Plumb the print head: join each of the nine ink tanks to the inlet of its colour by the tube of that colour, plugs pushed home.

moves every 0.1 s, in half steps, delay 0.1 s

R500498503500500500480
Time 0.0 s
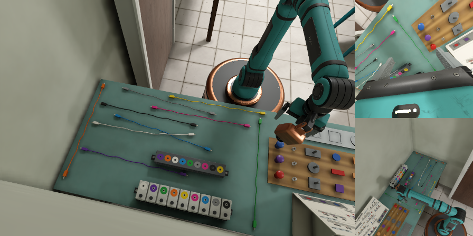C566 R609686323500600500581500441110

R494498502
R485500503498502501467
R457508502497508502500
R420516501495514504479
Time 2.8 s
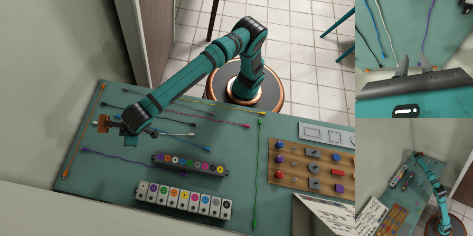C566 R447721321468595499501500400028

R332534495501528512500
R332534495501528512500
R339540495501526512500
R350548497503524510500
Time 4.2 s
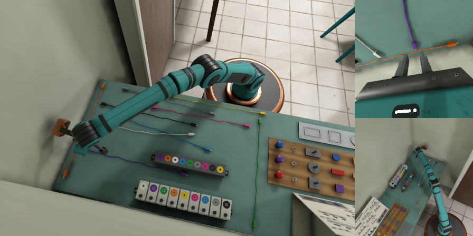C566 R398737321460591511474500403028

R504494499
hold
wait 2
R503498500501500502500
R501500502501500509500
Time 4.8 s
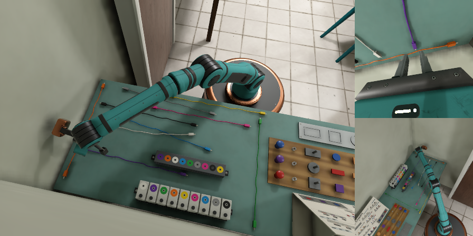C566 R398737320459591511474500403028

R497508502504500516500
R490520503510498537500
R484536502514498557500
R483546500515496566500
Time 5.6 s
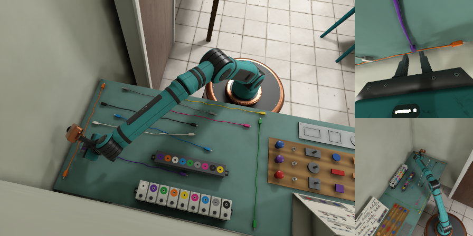C566 R394747321426565519475500403028

R501506502500500503472
hold
hold
hold
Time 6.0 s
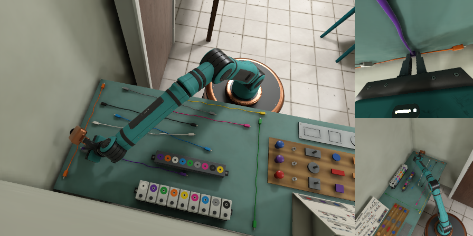C566 R394750321424562519476500403012

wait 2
R503486500
R503470500
R503432500
R504398499
R513372498
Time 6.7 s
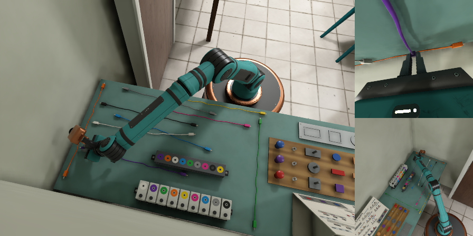C566 R394746321424562519476500403011

R528366495501498502500
R556366485501494502500
R582366478501490502500
R607368470500488500500
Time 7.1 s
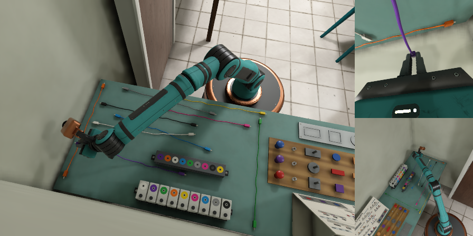C566 R397726320423562518477500403011

R617366468500486500500
R621368467500486500500
R621366467500486500500
R621366467499488498500
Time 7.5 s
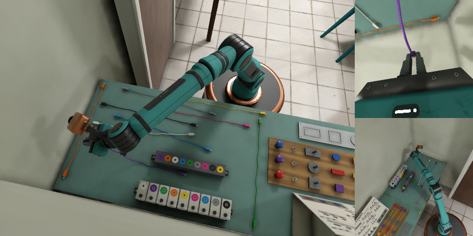C566 R415704314422561513484500401011

R623366466499488498500
R623366466499488498500
R623364466500486500500
R621366467500486500500
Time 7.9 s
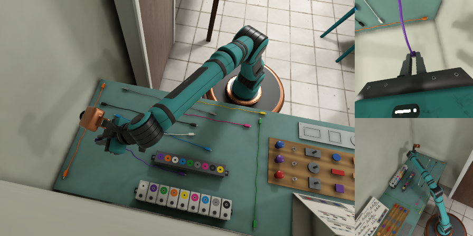C566 R433685309422562508490500400011

R621366467498486501500
R621366467498486501500
R621366467500486500500
R621366467500486500500
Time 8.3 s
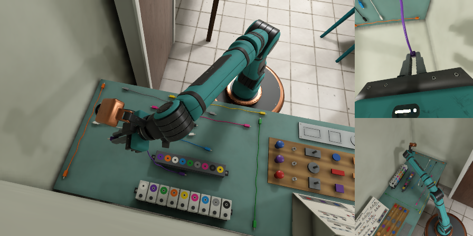C566 R455660302421561501499500400011

R621366467500486500500
R621366467500486500500
R620368468500488500500
R617374470500488500500
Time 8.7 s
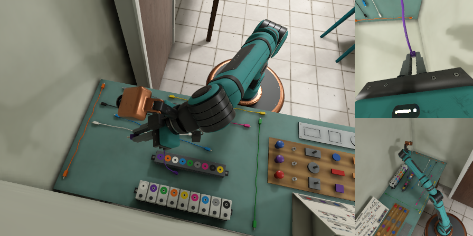C566 R475638296421561494507500400011

R615384474499488498500
R615410491
R619438508499496496500
R629468528500500493500
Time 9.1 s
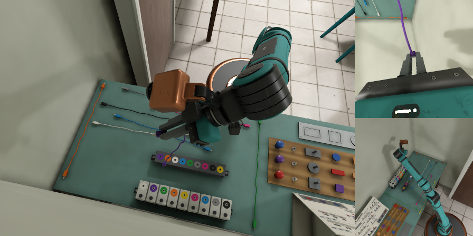C566 R494619291422562489514500401011

R640484540500502490500
R645494548502504489500
R648498551502504489500
R647500550503504488500
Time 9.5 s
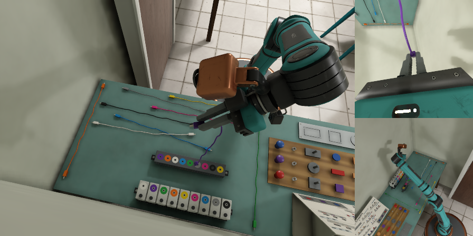C566 R517615296424565489513500401011

R648500551502504486500
R649498550501506487500
R649498550501506487500
R649498550502506489500
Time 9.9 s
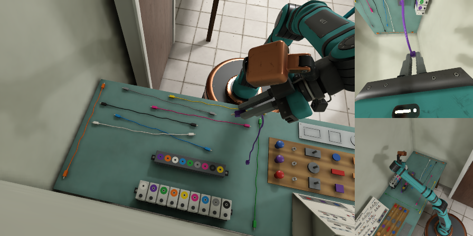C566 R542615303428569492511500401011

R648498551502504489500
R642502550502504489500
R633514547501504487500
R601554538502504489500
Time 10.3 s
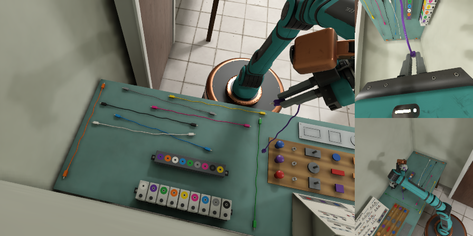C566 R567615311432573494508500400011

R560600526502504489500
R502642516502508482500
R450658509500512473500
R404652507500518463500
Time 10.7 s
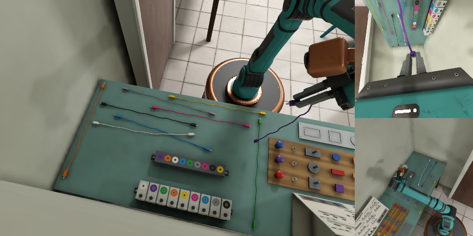C566 R579629316436577497505500400011

R378632509500524456500
R365618508498526452500
R361612509497526451500
R359608510493526453500
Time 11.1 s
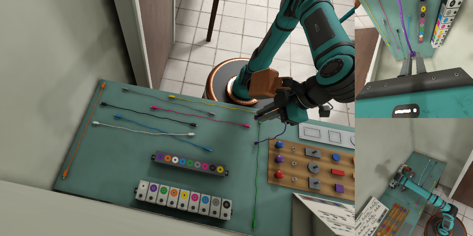C566 R562653316456590503493500400011

R358608508492526451500
R358608508491526453500
R358610508489526454500
R358610508487526455500
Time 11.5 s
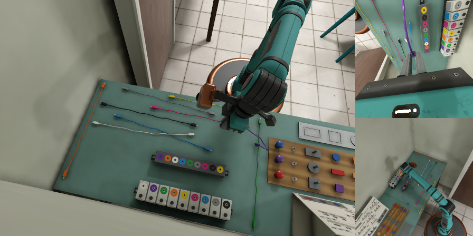C566 R538672318484599503478500402011

R360610507484526454500
R360610507484526454500
R360612507482526454500
R360610507480526455500
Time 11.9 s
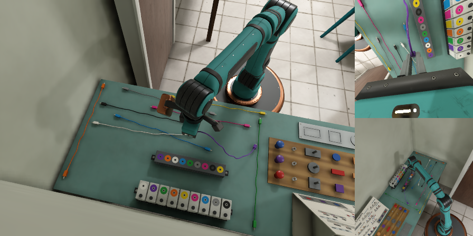C566 R514690319511599495464500407011

R360610507478528456500
R361612506477528458500
R372614501476526460500
R417620474477524465500
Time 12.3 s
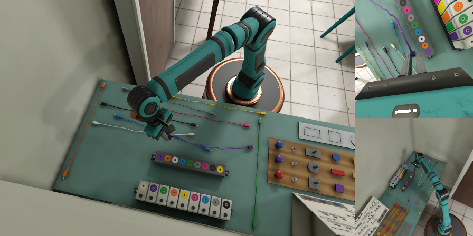C566 R491709320534592480450500414011

R470618448479520471500
R513596439485514479500
R528564453490508490500
R523532474495504496500
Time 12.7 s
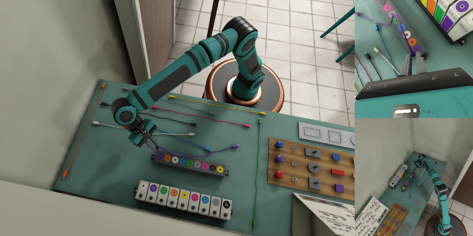C566 R481729314547581465440500420011

R513514488
hold
hold
hold
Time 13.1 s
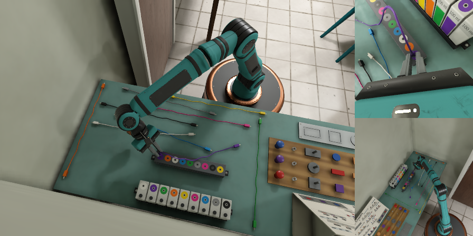C566 R483734310548579462438500421011

hold
hold
hold
hold
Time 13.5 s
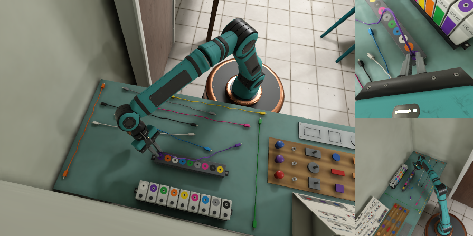C566 R483734310548579462438500421011

hold
R503496500
R503494498
R505496496
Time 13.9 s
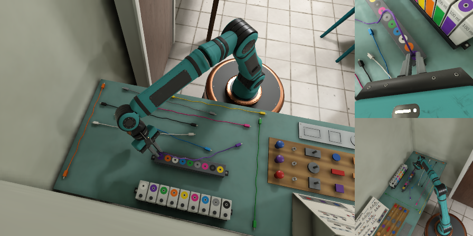C566 R483734310548579462438500421011

hold
R503500498
R502502499499500498500
hold
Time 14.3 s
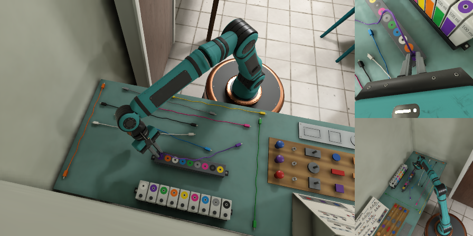C566 R484734310548579462438500421011

R503500500
hold
hold
R503500500
R503504500
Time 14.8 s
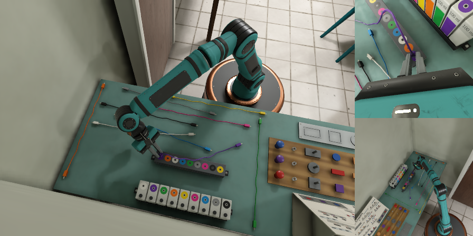C566 R484734309549578462438500421011

R503510500
R503514500
R501516502
R503520500
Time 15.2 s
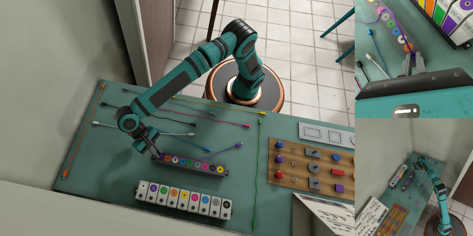C566 R484736310549578462438500421011

R503520500
R503520500
hold
R503512500
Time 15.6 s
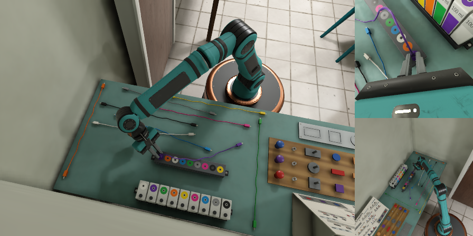C566 R483738310549578461438499421011

hold
hold
R504510499
R504502499
R504494499
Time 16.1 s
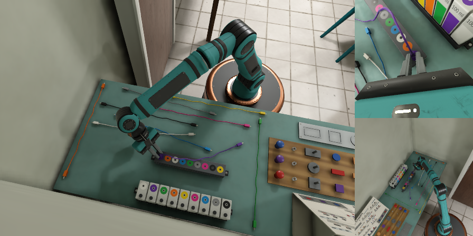C566 R483738310549578461438499421011

hold
R503492500
hold
hold
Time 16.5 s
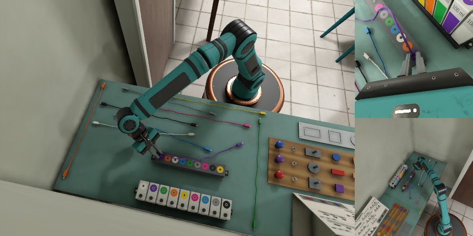C566 R484738310549579462438500421011

R503492500500500500510
R503492500500500500509
hold
hold
